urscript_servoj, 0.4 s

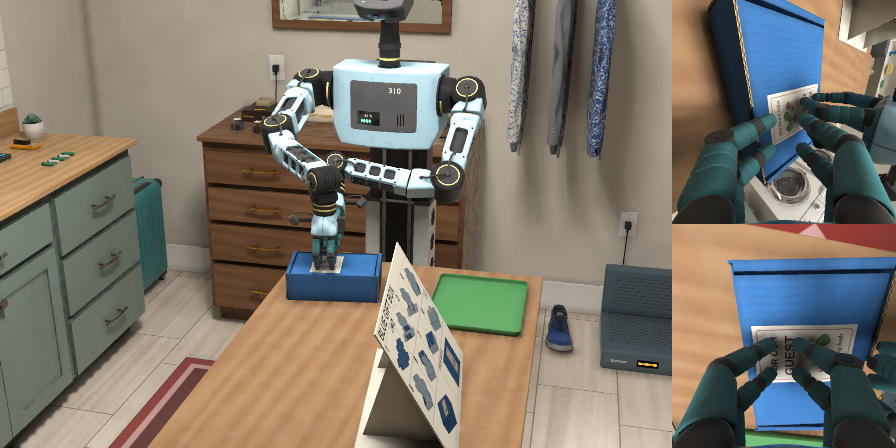R joints 74 6 -85 54 75 -83 -144, 556 -27 948, 1 0 -100, -98 -21 -1, 15, tips 18 -15 131, 19 16 131, -19 16 131, -19 -16 131. L joints 46 3 -80 96 0 -102 -95, 467 -47 969, 69 14 -71, 70 10 71, 22, tips 18 23 133, 19 -16 131, -19 -17 131, -19 22 132. Torso joints 788. Base. Camera 2497 658 1842, -88 -30 -36, -32 95 -1
servoj([1.2931, 0.0966, -1.4793, 0.9418, 1.3055, -1.4564, -2.5083]) # right
rq_move(221) # right
set_thumb([0.018, -0.015, 0.131]) # right
set_index([0.019, 0.016, 0.131]) # right
set_middle([-0.019, 0.016, 0.131]) # right
set_ring([-0.019, -0.016, 0.131]) # right
servoj([0.7955, 0.0529, -1.3961, 1.6837, 0.0043, -1.7760, -1.6504]) # left
rq_move(205) # left
set_thumb([0.018, 0.023, 0.133]) # left
set_index([0.019, -0.016, 0.131]) # left
set_middle([-0.019, -0.017, 0.131]) # left
set_ring([-0.019, 0.022, 0.132]) # left
set_torso([0.788])
set_base([0.000, 0.000, 0.0000])

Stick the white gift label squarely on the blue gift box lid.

servoj([1.2817, 0.0863, -1.4820, 0.9121, 1.3070, -1.4452, -2.5262]) # right
rq_move(207) # right
set_thumb([0.018, -0.020, 0.133]) # right
set_index([0.019, 0.018, 0.132]) # right
set_middle([-0.019, 0.017, 0.132]) # right
set_ring([-0.019, -0.020, 0.133]) # right
servoj([0.7918, 0.0451, -1.3638, 1.6897, 0.0502, -1.7967, -1.6689]) # left
rq_move(213) # left
set_thumb([0.018, 0.018, 0.131]) # left
set_middle([-0.019, -0.018, 0.131]) # left
set_ring([-0.019, 0.018, 0.131]) # left
set_base([0.000, 0.000, 0.0001])
